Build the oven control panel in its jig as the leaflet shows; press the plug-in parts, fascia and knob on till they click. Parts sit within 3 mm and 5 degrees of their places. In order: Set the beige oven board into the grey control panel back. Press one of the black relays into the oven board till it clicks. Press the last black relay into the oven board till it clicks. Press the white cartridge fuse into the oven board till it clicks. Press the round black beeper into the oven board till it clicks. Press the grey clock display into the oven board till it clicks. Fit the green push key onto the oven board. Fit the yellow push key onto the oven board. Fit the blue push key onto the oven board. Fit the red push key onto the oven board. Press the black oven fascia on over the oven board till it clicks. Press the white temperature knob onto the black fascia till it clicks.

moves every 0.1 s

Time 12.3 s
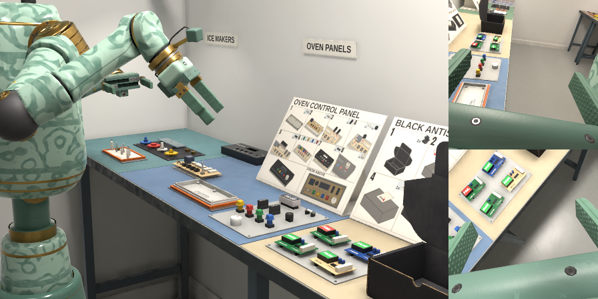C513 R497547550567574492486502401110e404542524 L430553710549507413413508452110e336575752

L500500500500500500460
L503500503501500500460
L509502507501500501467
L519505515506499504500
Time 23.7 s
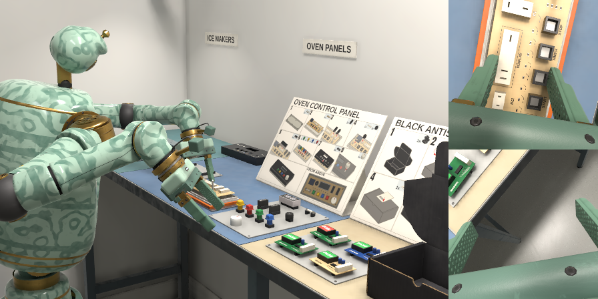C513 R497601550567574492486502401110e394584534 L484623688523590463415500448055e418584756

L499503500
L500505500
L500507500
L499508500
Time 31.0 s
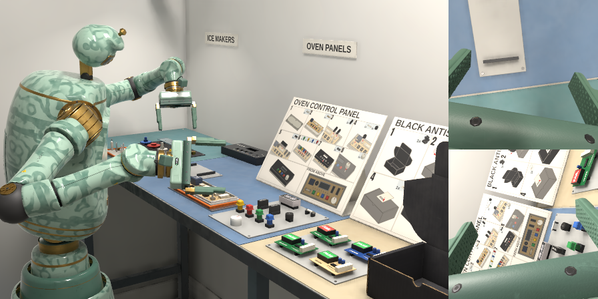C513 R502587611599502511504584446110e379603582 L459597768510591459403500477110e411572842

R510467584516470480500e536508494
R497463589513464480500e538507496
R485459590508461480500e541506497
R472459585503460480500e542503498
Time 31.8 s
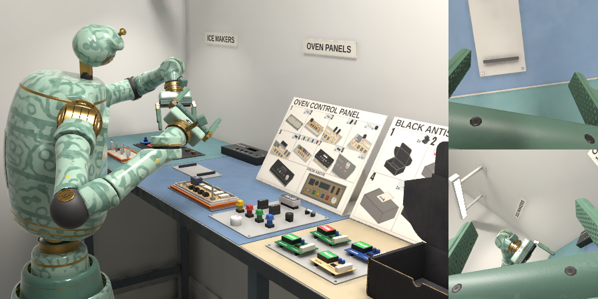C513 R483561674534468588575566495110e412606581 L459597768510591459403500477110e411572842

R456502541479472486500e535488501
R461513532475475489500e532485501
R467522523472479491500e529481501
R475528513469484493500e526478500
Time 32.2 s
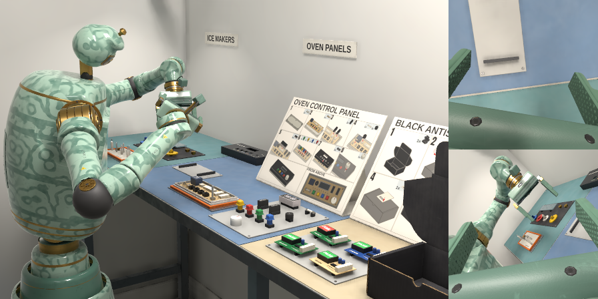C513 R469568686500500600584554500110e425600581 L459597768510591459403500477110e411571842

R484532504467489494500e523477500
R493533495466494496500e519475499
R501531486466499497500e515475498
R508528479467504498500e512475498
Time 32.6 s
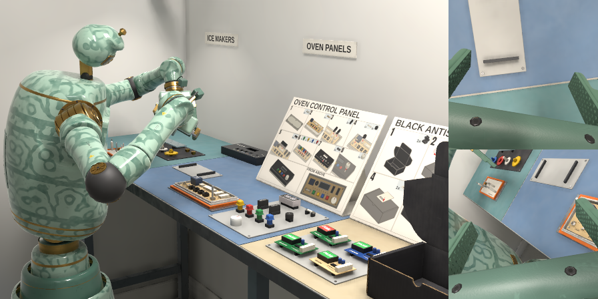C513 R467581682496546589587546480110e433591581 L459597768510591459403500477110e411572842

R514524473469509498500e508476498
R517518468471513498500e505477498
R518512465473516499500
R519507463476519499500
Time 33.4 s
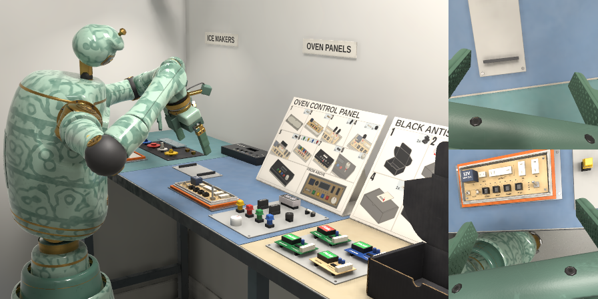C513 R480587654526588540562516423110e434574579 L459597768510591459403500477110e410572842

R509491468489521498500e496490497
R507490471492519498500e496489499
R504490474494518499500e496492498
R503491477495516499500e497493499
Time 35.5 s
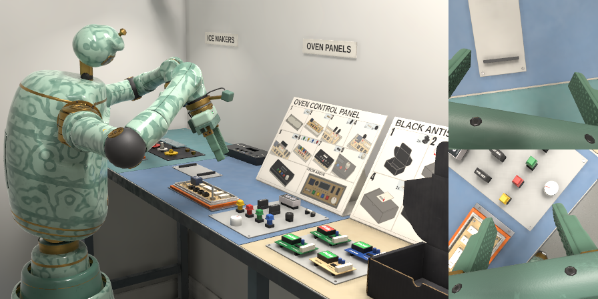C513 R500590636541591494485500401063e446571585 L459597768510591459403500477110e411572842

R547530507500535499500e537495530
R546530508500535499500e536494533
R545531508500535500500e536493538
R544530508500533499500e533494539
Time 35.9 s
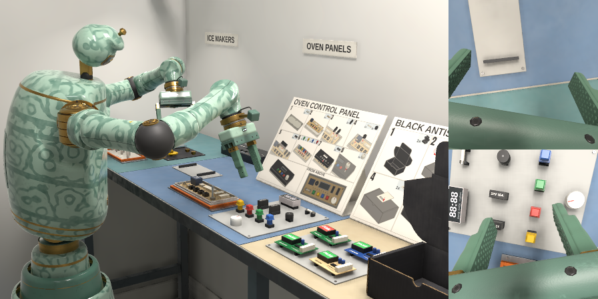C513 R521605639530591473434499425063e461569599 L459597768510591459403500477110e411571842

R540530508500530499500e529496540
R529527506500521499500e520498531
R515521503500510499500e510499516
R505513500e503501504
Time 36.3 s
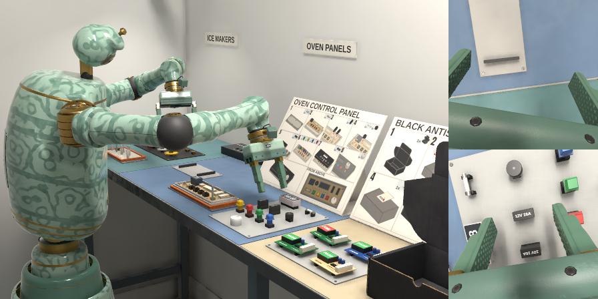C513 R533615641521591464415499448063e470568611 L459597768510591459403500477110e411571842

hold
hold
hold
hold
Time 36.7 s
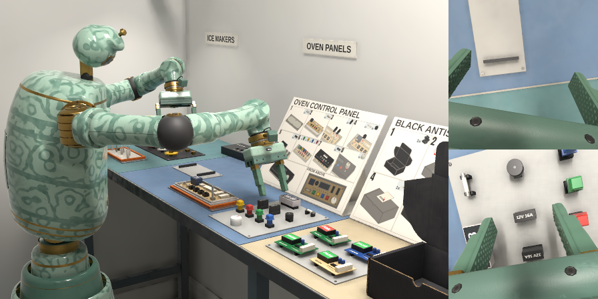C513 R534617641522591464415500448063e470568611 L459597768510591459403500477110e411572842

hold
R500502500500500500478
R500505499e500499500
R502511498e500499501
R503515497e500500501
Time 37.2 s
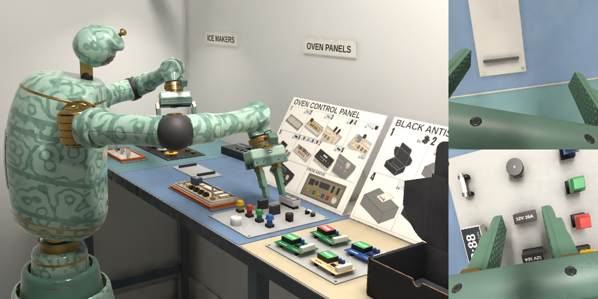C513 R534620641522591464415500448041e470568611 L459597768510591459403500477110e411572842

R502518498e501503501
R500518499e501505501
R500513499
R500507499
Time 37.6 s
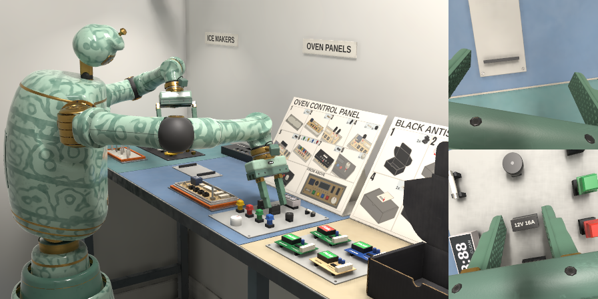C513 R535626640522591464415500448041e470569612 L459597768510591459403500477110e410571842

R499503500
hold
hold
R499500499500501500477
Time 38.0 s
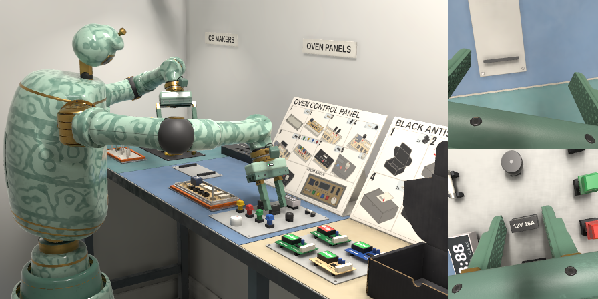C513 R535628640522591464415500448041e470570612 L459597768510591459403500477110e410571842

hold
R500500500
hold
hold
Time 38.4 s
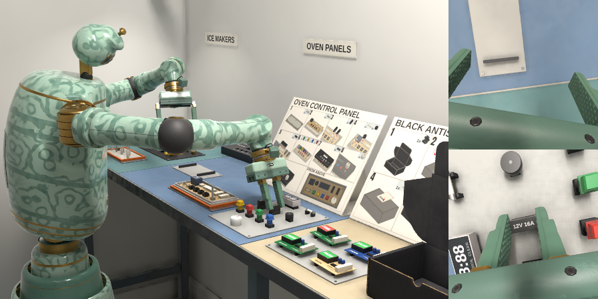C513 R535628640521591464414500449028e470570612 L459597768510591459403500477110e410571842

hold
R499492500
R499485500500498500500
R500477500500488500500
R501474501500478500500
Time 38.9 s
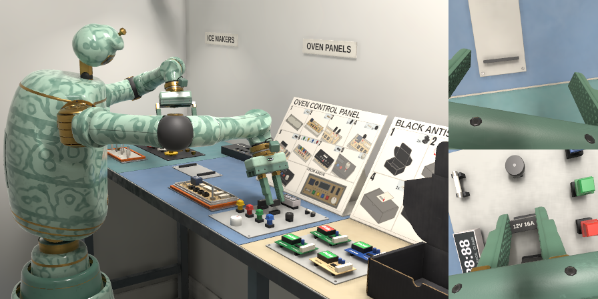C513 R535623640524591465418500443028e470567611 L459597768510591459403500477110e410571842

R500475503500471499500
R498480505500468499500
R495484508500466500500
R492487511500466500500
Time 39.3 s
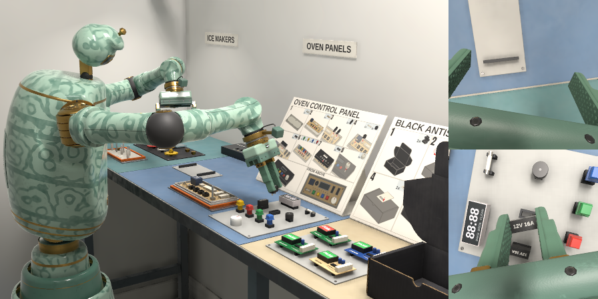C513 R535614642536591479451500413028e464564603 L459597768510591459403500477110e410571842

R489491512501466500500
R487493513501466500500
R486495513500466500500
R486496514500466499500
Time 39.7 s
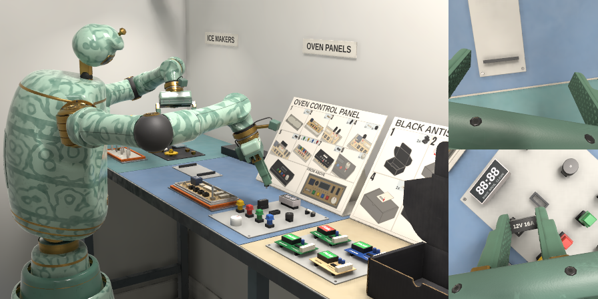C513 R530611648542591499498500400028e458565596 L459597768510591459403500477110e410571842

R485498514500467499500
R484499514500467500500
R484499514500466500500
R484499513501466500500
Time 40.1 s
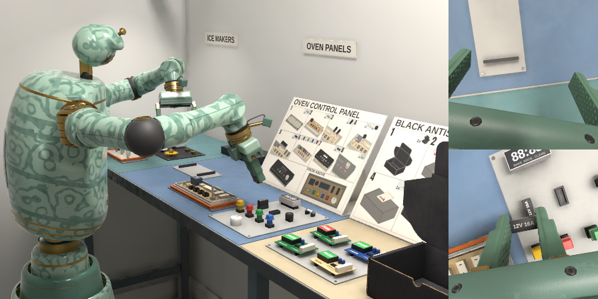C513 R524611654538591518544499410028e454566592 L459597768510591459403500477110e410571842

R483499513501466500500
R483499513500466500500
R483500513500466500500
R483500512500466500500e501496501
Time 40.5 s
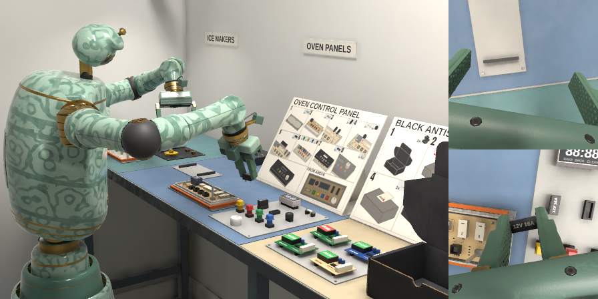C513 R518611659526591533578500437028e453567590 L459597768510591459403500477110e410571842

R482500511500466500500e503495503
R482499511500466499500e506499505
R482500511500466499500e508500507
R482501511500466500500
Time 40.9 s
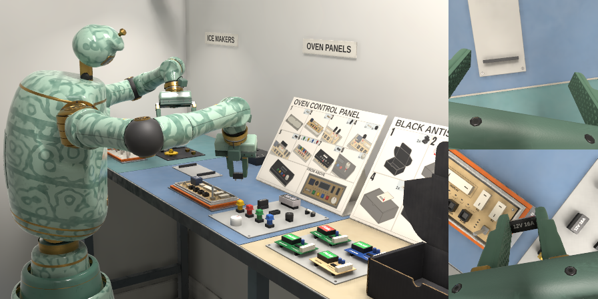C513 R510611664506591542599500487028e455566592 L459597768510591459403500477110e411572843

R482502510500466500500
R482504510500466500500
R482509510500467499500
R483513509500470499500
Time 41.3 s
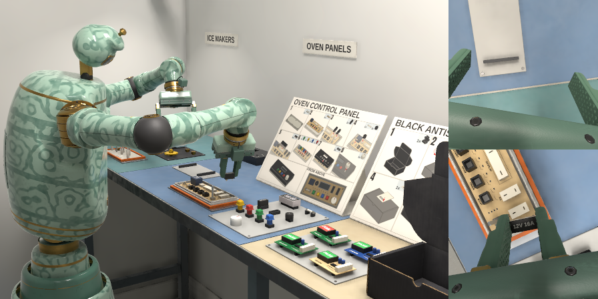C513 R503613669485591540594500535028e459566597 L459597768510591459403500477110e411572842

R488515506500480500500
R495515502500491500500
R498510500
hold
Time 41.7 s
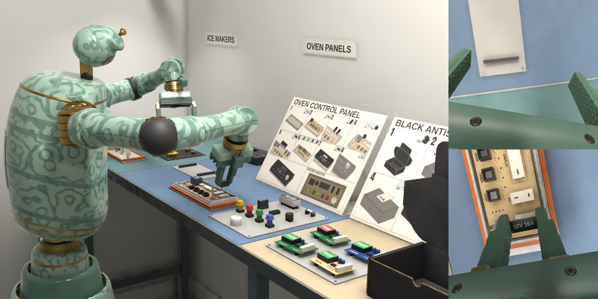C513 R500619670478591536585500552028e461568599 L459597768510591459403500477110e411572842

hold
R500499500
hold
hold
R500502501
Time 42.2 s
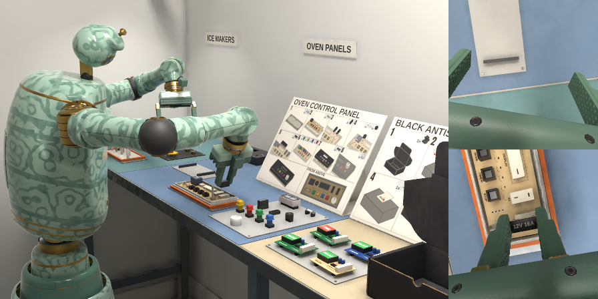C513 R500619670478591536586500552028e461568599 L459597768510591459403500477110e411572842

R499505502
R499508502
R499510501
R500509501
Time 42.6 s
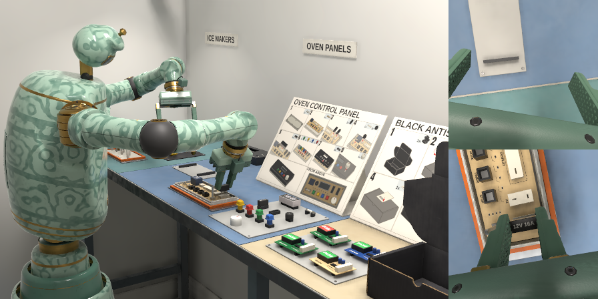C513 R499623671478591536586500552028e462569599 L459597768510591459403500477110e411572842

R500508500
R500508500
R499509500
R499512500
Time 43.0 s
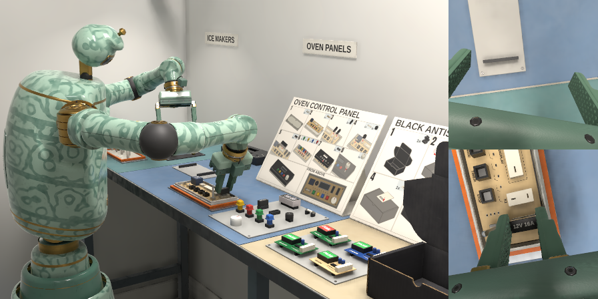C513 R500625671479591537586499552028e462570599 L459597768510591459403501477110e411572842

R499515501
R499514501
hold
R499507500
R499502500
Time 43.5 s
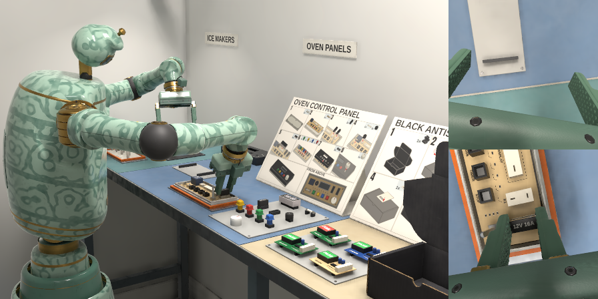C513 R500626671479591536586499552028e462571599 L459597768510591459403501477110e411572842

R499501500
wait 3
R499501500500500500510
R499501500500500500508
hold
hold
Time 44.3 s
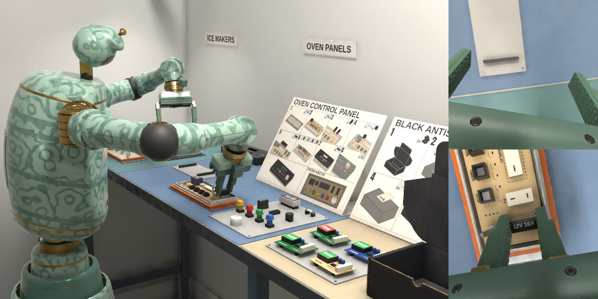C513 R500626671479591536586499552028e462571599 L459597768510591459403500477110e411572843

hold
hold
R499499500
R500491500
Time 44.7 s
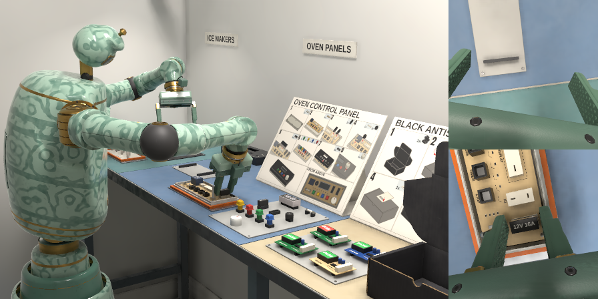C513 R499626671478591536586500552036e462571599 L459597768510591459403500477110e411572842

R500484499500502500500
R503481499500512500500
R506482498500524501500
R510486498500532501500e489496488
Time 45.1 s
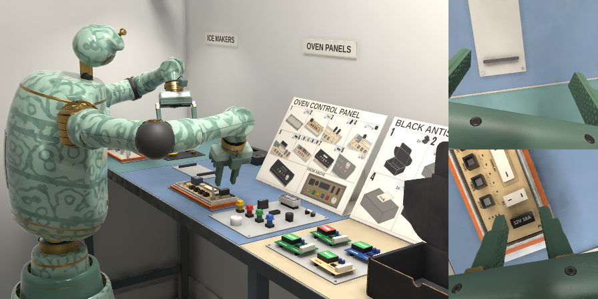C513 R501618670487591540595500531036e460569597 L459597768510591459403500477110e411572842

R511490497500535500505e488496488
R512493496500536500500
R513494495500536500500
R513496494500536501500
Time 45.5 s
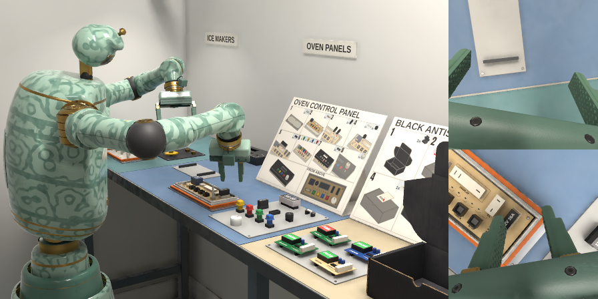C513 R506616669506591541599500486041e455568593 L459597768510591459403500477110e410572842

R514497494500536501500
R514498493500536500500
R513498492500536500500
R513498492500536500500
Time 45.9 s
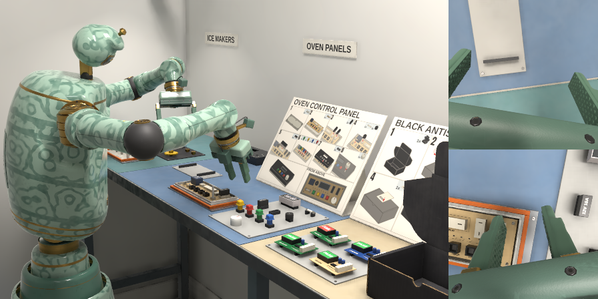C513 R513615665528591531575500434041e454568591 L459597768510591459403500477110e410572842

R513499492500536501500
R512500492500536501500
R512500491500536500500
R511500491500536500500
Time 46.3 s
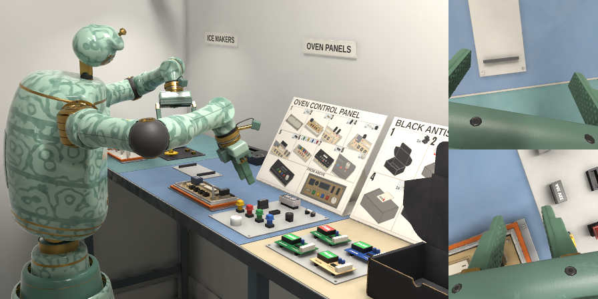C513 R518615662539591514533500406041e456568594 L459597768510591459403500477110e410572842

R511500491500536500500e512493513
R511501491500536500500
R510501490500536501500
R509501490500536501500
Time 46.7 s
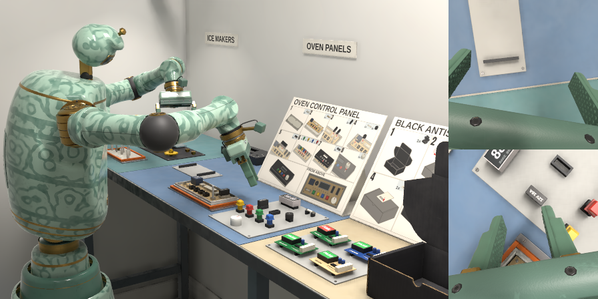C513 R522615658541591493481500402041e462565600 L459597768510591459403500477110e410571842

R509501491499536500500
R509502491499536500500
R508503492500536500500
R507505492500536500500
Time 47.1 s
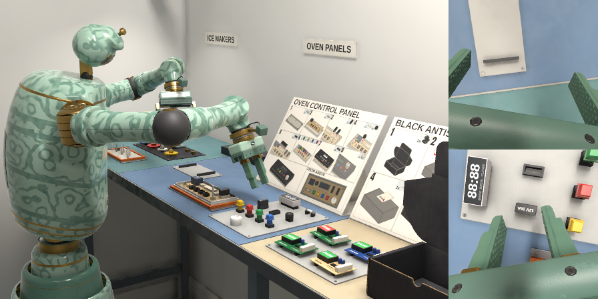C513 R526616654532591473435500424041e468564608 L459597768510591459403500477110e410571842

R506507492500534501500
R505510494500525500500
R503512497500514500500
R501509498500506500500
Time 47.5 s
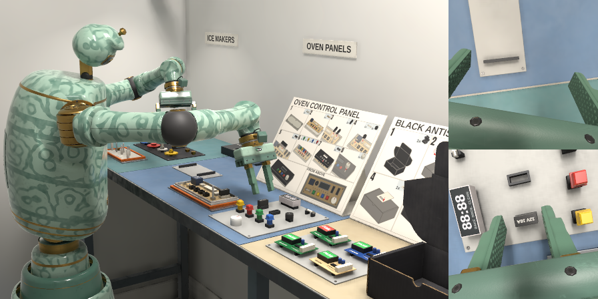C513 R528621652521591465414500448041e472566615 L459597768510591459403500477110e410571842

hold
hold
hold
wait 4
R499502500
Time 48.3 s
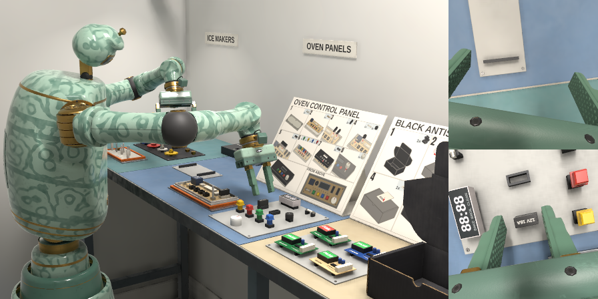C513 R528621652521591465414500449041e472566615 L459597768510591459403500477110e410571842

R499506499
R499511499
R500514499e501503501
R500512500e501500501
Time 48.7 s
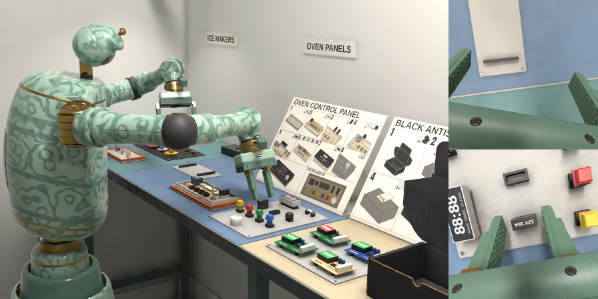C513 R528625652521591464414500449041e472568615 L459597768510591459403500477110e410572842

R499508500e500499500
R499504500
hold
hold
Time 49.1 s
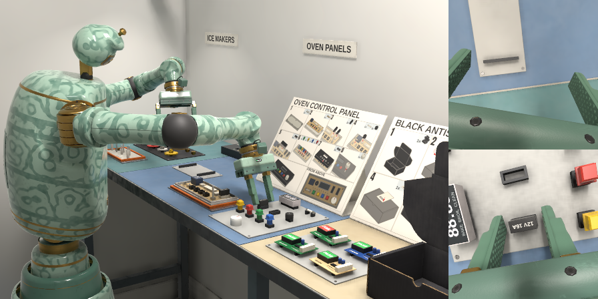C513 R528628652521591464414500448041e472568615 L459597768510591459403500477110e410572842

R500499500500500500477
hold
hold
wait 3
R499493500
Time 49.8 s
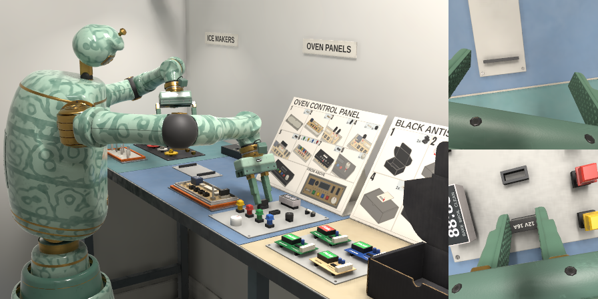C513 R528628652521591464414500448028e472568615 L459597768510591459403500477110e410572842

R499485500
R498472500
R494463503
R482465512
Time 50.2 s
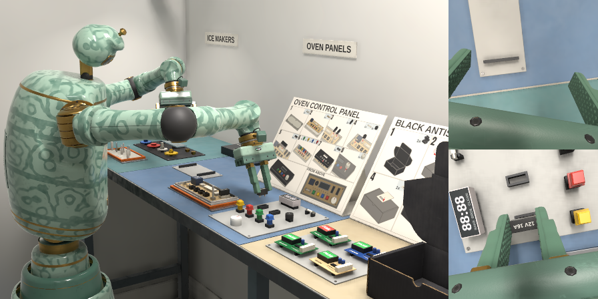C513 R527618652521591465414500448028e471562615 L459597768510591459403500477110e410572842

R468476522
R460488527
R457496529499500501500
R457501530
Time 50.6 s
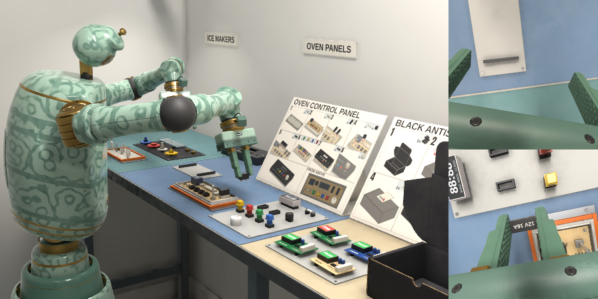C513 R513611663522591464414500448028e471557617 L459597768510591459403500477110e410572842

R458505530
R464516526
R472525519e507508513
R484525510e504507507
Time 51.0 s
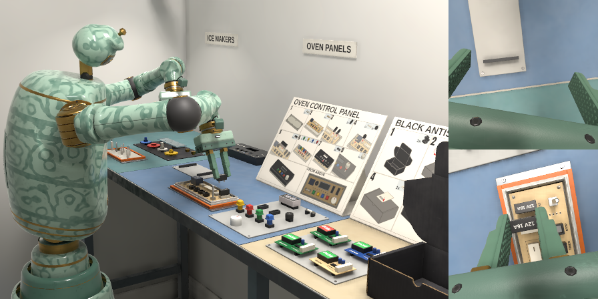C513 R498617674522591464414500448028e474559623 L459597768510591459403500477110e411572842

R494517504
R499509501
hold
hold
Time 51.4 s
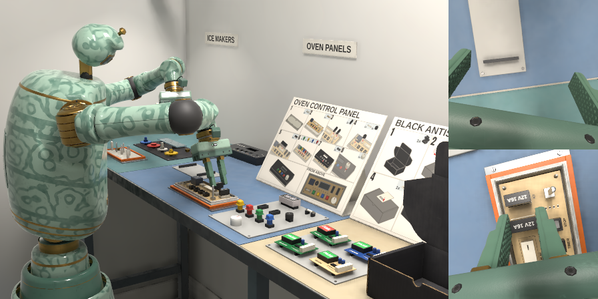C513 R497622675521591464414500448028e475561624 L459597768510591459403500477110e410571842

hold
R500500501
R501502501
R501504501
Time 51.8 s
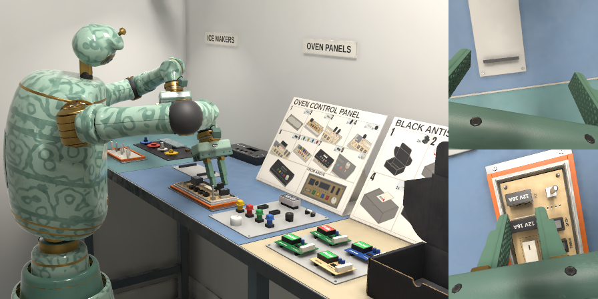C513 R498622675521591464414500448028e475561624 L459597768510591459403500477110e410571842

R500506500
R499507500
R499509500
R500511499
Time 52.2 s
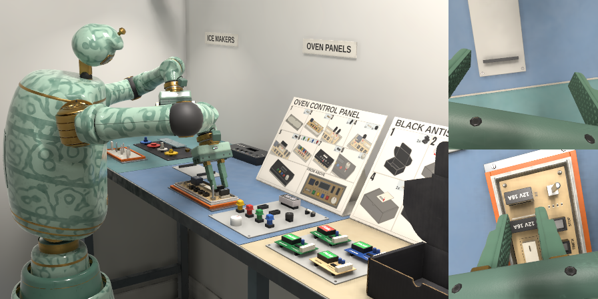C513 R498624675522591464414500448028e476562625 L459597768510591459403501477110e410571842

R500514499
R500512498
R500510498
R499506499
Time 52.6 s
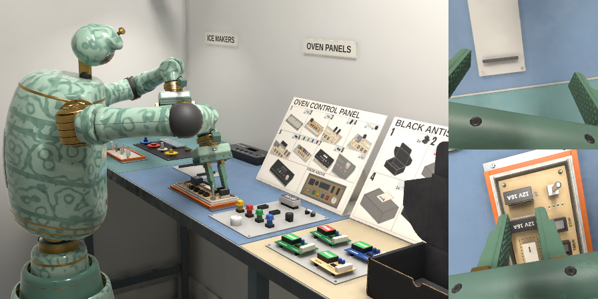C513 R498625675522591464414500448028e476563625 L459597768510591459403500477110e410571842

R499501499
R499500499
hold
hold
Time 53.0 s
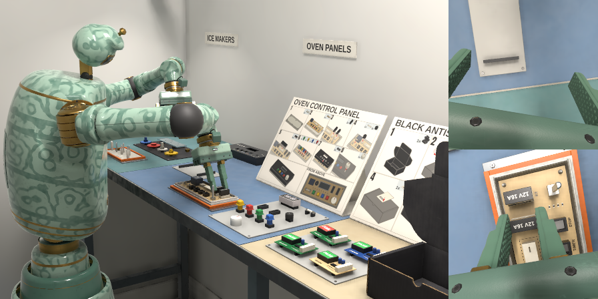C513 R497625675522591464414500448028e476563625 L459597768510591459403500477110e410571843

hold
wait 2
R499500500500500500510
R499500500500500500508
hold
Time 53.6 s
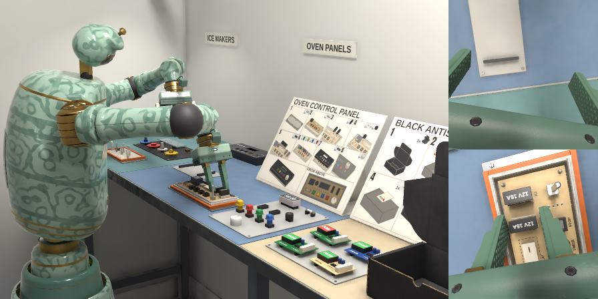C513 R497625675522591464414500448036e476563625 L459597768510591459403500477110e410571842

R500499500
R500496500
R500489500
R505481496
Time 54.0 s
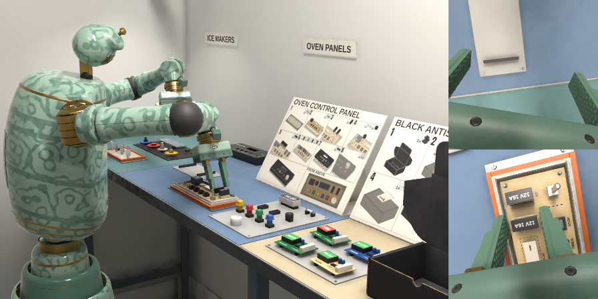C513 R498622675522591464414500448036e475562624 L459597768510591459403500477110e410571842

R515474490499500500500
R528475483498500499500
R539484477497500498500
R546493473497500497482
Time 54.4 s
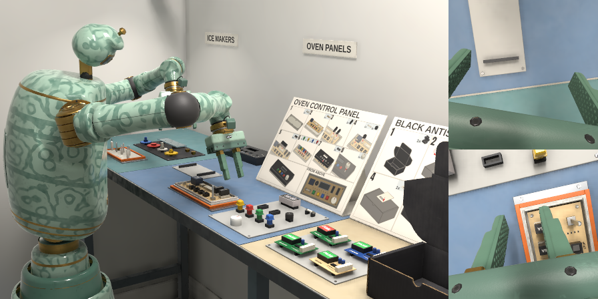C513 R510614667523590462414500448035e473556622 L459597768510591459403500477110e410571842

R547498471497500497500
R548499471496500497500
R548499471496500497500
R548499472496499497500
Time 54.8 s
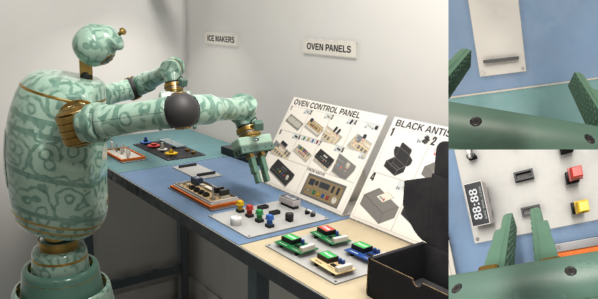C513 R530614655525587457414500449018e473556621 L459597768510591459403500477110e410571842

R548500472496499497500
R548500472496500497500
R548501472497500496500
R545507474497500497500
